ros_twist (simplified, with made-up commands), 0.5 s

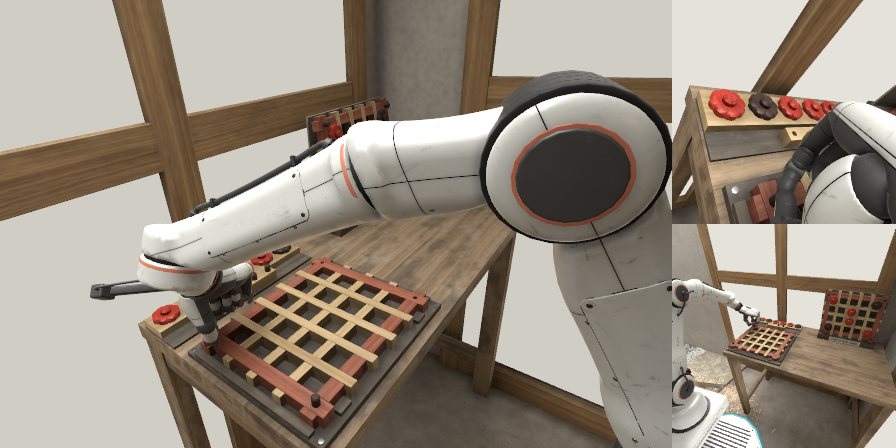R 719 0 47, 6 -4 -100, 63 -77 6, 0, tips 23 57 152, 28 72 154, 10 64 89, -14 61 79, -31 60 72. Base. Camera 213 332 524, 50 -75 -44, -84 -53 -6

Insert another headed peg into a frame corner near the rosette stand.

twist: {linear: {x: 0.002, y: -0.001, z: 0.077}, angular: {x: 0.00, y: 0.00, z: 0.00}}
gripper: {position: 0.000}
thumb: {thumb_x: 0.000, thumb_y: 0.000, thumb_z: 0.000}
index: {index_x: 0.000, index_y: -0.002, index_z: -0.001}
middle: {middle_x: 0.000, middle_y: 0.000, middle_z: 0.000}
ring: {ring_x: 0.000, ring_y: 0.000, ring_z: 0.000}
little: {little_x: 0.000, little_y: 0.000, little_z: 0.000}
cmd_vel: {linear: {x: 0.000, y: 0.000}, angular: {z: 0.000}}
